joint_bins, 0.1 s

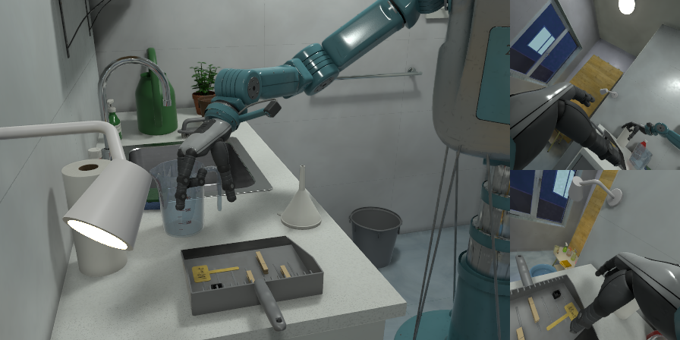R joints 34 45 -14 71 48 -45 19, 611 -472 138, 27 21 -94, 92 -33 20, 65, tips 15 -10 124, 15 98 125, 6 43 75. L joints 7 40 -44 106 17 20 91, 394 54 188, 8 -100 0, -96 -8 -25, 96, tips 15 12 123, 21 -106 124, 4 -106 125. Torso joints 354. Camera 1185 -70 460, -82 -44 -36, -47 88 -1

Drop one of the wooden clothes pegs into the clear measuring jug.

127 121 129 130 107 123 150 130 128 131 128 128 126 126 128 128 128 128 128 128 128 128 128 128 255 128 128 128 128 128 128 128 128 128 128
